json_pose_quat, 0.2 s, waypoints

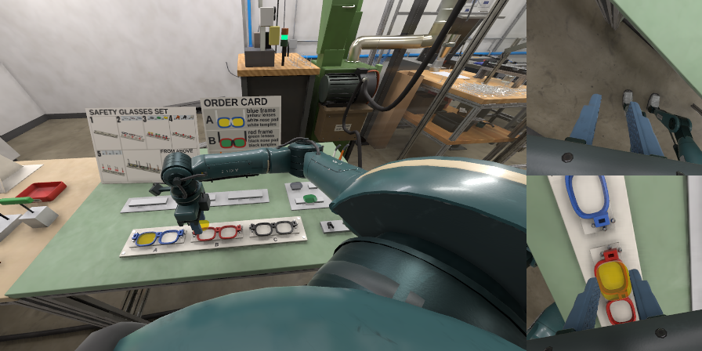R 441 -94 67, 0 2 -100, 82 -57 -1, 37. L 461 324 131, 0 0 -100, -9 -100 0, 32. Base. Head -40 42. Camera 94 -53 525, 57 -47 -67, -64 -77 0
{"right": {"position": [0.441, -0.094, 0.067], "rotation": [0.007, -0.885, -0.465, -0.005], "gripper": 0.037}, "left": {"position": [0.461, 0.324, 0.131], "rotation": [0.002, 0.999, -0.044, 0.002], "gripper": 0.032}, "base": [0.000, 0.000, 0.000], "head": [-0.691, 0.734]}

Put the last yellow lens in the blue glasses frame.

{"right": {"position": [0.461, -0.046, 0.065], "rotation": [0.008, -0.885, -0.465, -0.008], "gripper": 0.031}}
